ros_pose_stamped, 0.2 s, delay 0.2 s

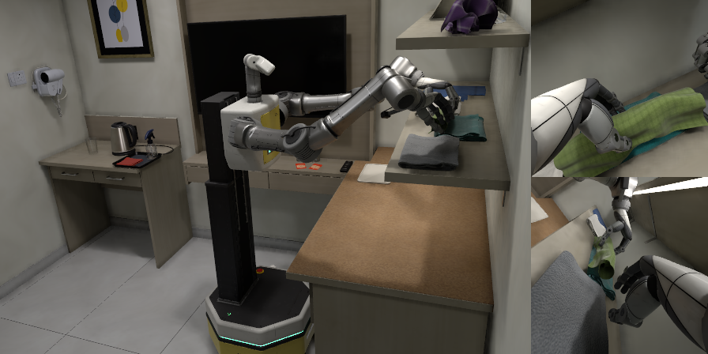R 829 -306 468, 55 25 -80, 13 92 38, 40, tips 14 22 134, 25 78 135, 6 78 136, -11 79 131. L 832 -83 457, 35 -26 -90, -93 0 -36, 40, tips 12 -12 134, 26 -68 136, 7 -69 136, -11 -69 132. Base. Camera 872 -1828 887, -37 86 -36, 93 37 -7
right_pose: {position: {x: 0.8292, y: -0.3057, z: 0.4679}, orientation: {x: 0.119, y: 0.940, z: 0.166, w: 0.272}}
right_gripper: {position: 0.0396}
right_thumb: {thumb_x: 0.0140, thumb_y: 0.0225, thumb_z: 0.1337}
right_index: {index_x: 0.0250, index_y: 0.0780, index_z: 0.1351}
right_middle: {middle_x: 0.0061, middle_y: 0.0785, middle_z: 0.1356}
right_ring: {ring_x: -0.0114, ring_y: 0.0791, ring_z: 0.1314}
left_pose: {position: {x: 0.8318, y: -0.0829, z: 0.4568}, orientation: {x: -0.672, y: 0.706, z: -0.222, w: 0.037}}
left_gripper: {position: 0.0399}
left_thumb: {thumb_x: 0.0123, thumb_y: -0.0123, thumb_z: 0.1341}
left_index: {index_x: 0.0256, index_y: -0.0681, index_z: 0.1361}
left_middle: {middle_x: 0.0068, middle_y: -0.0687, middle_z: 0.1360}
left_ring: {ring_x: -0.0115, ring_y: -0.0687, ring_z: 0.1319}
base: {forward: 0.0000, left: 0.0000, turn_left: 0.000}

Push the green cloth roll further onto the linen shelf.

right_pose: {position: {x: 0.8291, y: -0.3060, z: 0.4679}, orientation: {x: 0.119, y: 0.940, z: 0.166, w: 0.272}}
right_thumb: {thumb_x: 0.0136, thumb_y: 0.0223, thumb_z: 0.1337}
right_index: {index_x: 0.0250, index_y: 0.0782, index_z: 0.1351}
left_pose: {position: {x: 0.8210, y: -0.0793, z: 0.4480}, orientation: {x: -0.665, y: 0.707, z: -0.237, w: 0.054}}
left_gripper: {position: 0.0247}
left_thumb: {thumb_x: 0.0142, thumb_y: -0.0307, thumb_z: 0.1324}
left_index: {index_x: 0.0245, index_y: -0.0603, index_z: 0.1341}
left_middle: {middle_x: 0.0066, middle_y: -0.0649, middle_z: 0.1346}
left_ring: {ring_x: -0.0115, ring_y: -0.0648, ring_z: 0.1311}
base: {forward: 0.0000, left: -0.0002, turn_left: 0.000}
